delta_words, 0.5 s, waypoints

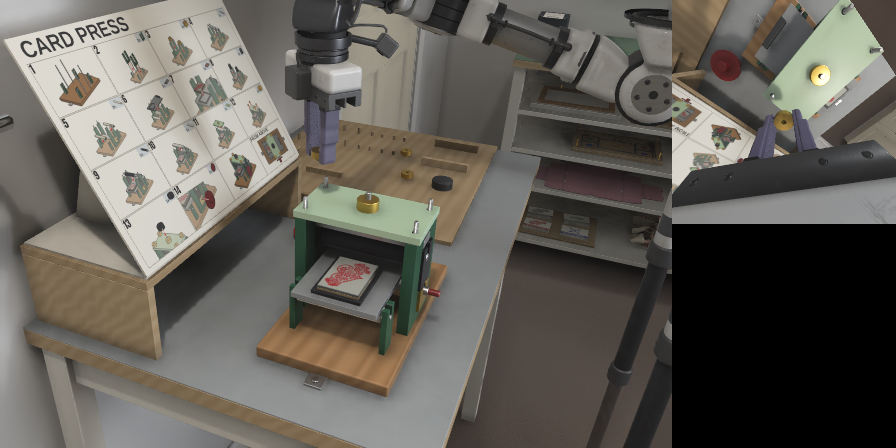R -9 316 773, 0 100 0, 53 0 -85, 24. Base. Camera 550, 2 48 88, 100 -4 0

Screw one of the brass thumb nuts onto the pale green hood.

R left 17 down 26 near 38 ccw 6 close 12 B500500500
